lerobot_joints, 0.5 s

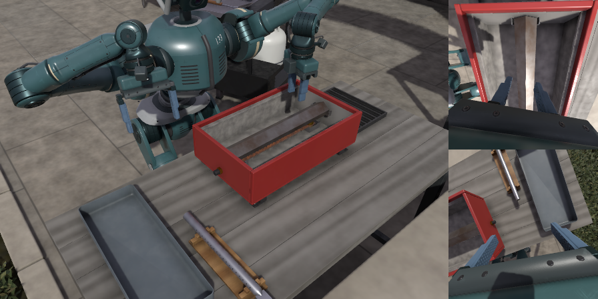R joints 143 74 -101 126 -71 105 -117, 337 -309 261, 30 -5 -95, -18 -98 -1, 110. L joints 129 37 -109 106 -58 88 -40, 402 137 204, -1 0 -100, 97 -24 -1, 46. Torso joints 278. Base. Camera 1074 -653 799, -62 47 -62, 62 79 -2
{"right_j1.pos": 142.7, "right_j2.pos": 74.2, "right_j3.pos": -101.2, "right_j4.pos": 126.2, "right_j5.pos": -70.6, "right_j6.pos": 104.7, "right_j7.pos": -117.2, "right_grip.pos": 100, "left_j1.pos": 129.0, "left_j2.pos": 36.6, "left_j3.pos": -108.5, "left_j4.pos": 106.0, "left_j5.pos": -58.3, "left_j6.pos": 88.3, "left_j7.pos": -40.5, "left_grip.pos": 42, "t1.pos": 278.0, "forward.pos": 0.0, "left.pos": 0.0, "turn_left.pos": 0.0}

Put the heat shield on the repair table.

{"right_j1.pos": 142.7, "right_j2.pos": 74.3, "right_j3.pos": -101.2, "right_j4.pos": 126.3, "right_j5.pos": -70.6, "right_j6.pos": 104.6, "right_j7.pos": -117.1, "right_grip.pos": 100, "left_j1.pos": 129.5, "left_j2.pos": 23.3, "left_j3.pos": -109.1, "left_j4.pos": 98.7, "left_j5.pos": -54.0, "left_j6.pos": 84.1, "left_j7.pos": -22.9, "left_grip.pos": 42, "t1.pos": 278.5, "forward.pos": -0.2, "left.pos": -0.1, "turn_left.pos": 0.0}
